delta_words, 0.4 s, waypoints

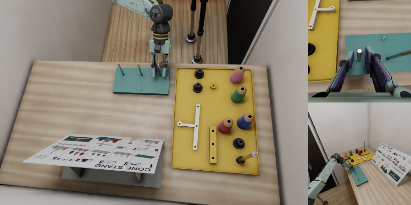R -71 874 482, -11 78 -62, -99 -1 15, 28. Base. Camera 938, -10 93 36, 99 11 0

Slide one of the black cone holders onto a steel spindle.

R left 23 up 107 away 73 ccw 1 B500500500
